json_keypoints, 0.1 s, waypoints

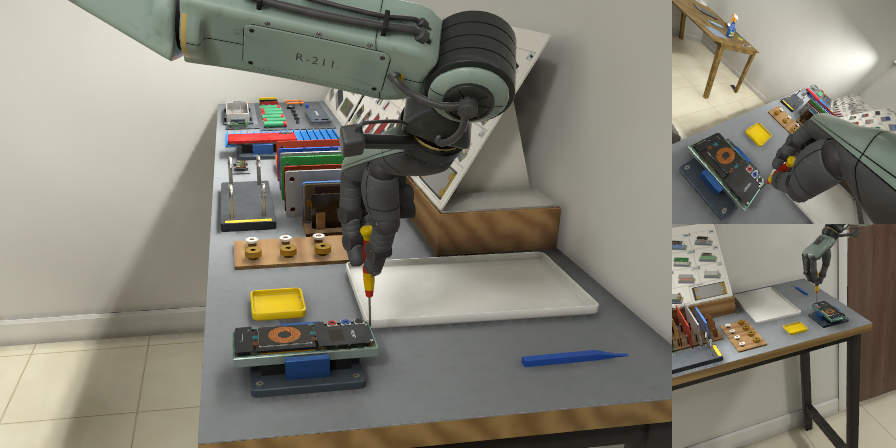R 636 -219 132, 1 9 -100, 18 98 9, 1, tips 22 45 148, 31 67 150, 8 62 149, -14 51 69. Base. Camera 245 -787 425, 49 80 -35, 85 -52 0
{"arm": {"points": [635.2, -230.1, 251.8, 634.6, -229.3, 131.3, 638.4, -209.0, 133.2], "thumb": [21.8, 44.7, 148.3], "index": [31.3, 66.7, 150.2], "middle": [8.1, 62.5, 148.7], "ring": [-13.5, 50.9, 69.3]}, "base": [0.0, 0.0, 0.000]}

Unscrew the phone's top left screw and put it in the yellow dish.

{"arm": {"points": [635.3, -230.3, 253.7, 634.7, -229.1, 133.3, 637.7, -209.4, 135.1], "thumb": [22.5, 50.4, 146.6], "index": [29.6, 60.4, 148.0], "middle": [7.7, 63.0, 149.6], "ring": [-13.5, 50.9, 69.2]}, "base": [0.5, 0.1, 0.000]}
